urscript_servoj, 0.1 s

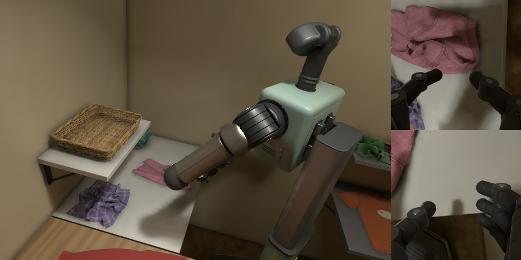R joints -7 25 -21 104 -27 -43 118, 496 -125 887, 54 34 -77, 53 -85 0, 50, tips 0 -34 145, 23 33 147, 0 33 146, -23 33 147. L joints 33 26 -89 107 -20 -92 125, 409 58 893, 55 20 -81, -77 -26 -58, 33, tips 0 26 145, 23 -103 129, 0 -25 146, -23 -103 129. Torso joints 925. Base. Camera -250 872 1833, 56 -64 -53, -69 -71 13
servoj([-0.1165, 0.4323, -0.3689, 1.8195, -0.4737, -0.7460, 2.0579]) # right
rq_move(155) # right
set_thumb([0.000, -0.034, 0.145]) # right
set_index([0.023, 0.033, 0.147]) # right
set_middle([0.000, 0.033, 0.146]) # right
set_ring([-0.023, 0.033, 0.147]) # right
servoj([0.5824, 0.4490, -1.5608, 1.8601, -0.3450, -1.6102, 2.1817]) # left
rq_move(188) # left
set_thumb([0.000, 0.026, 0.145]) # left
set_index([0.023, -0.103, 0.129]) # left
set_middle([0.000, -0.025, 0.146]) # left
set_ring([-0.023, -0.103, 0.129]) # left
set_torso([0.925])
set_base([0.000, 0.000, 0.0000])

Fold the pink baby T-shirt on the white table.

set_thumb([0.000, -0.035, 0.145]) # right
set_middle([0.000, 0.032, 0.147]) # right
servoj([0.5964, 0.4545, -1.5712, 1.8593, -0.3483, -1.5864, 2.1829]) # left
set_ring([-0.023, -0.102, 0.129]) # left
set_base([0.000, 0.000, -0.0006])
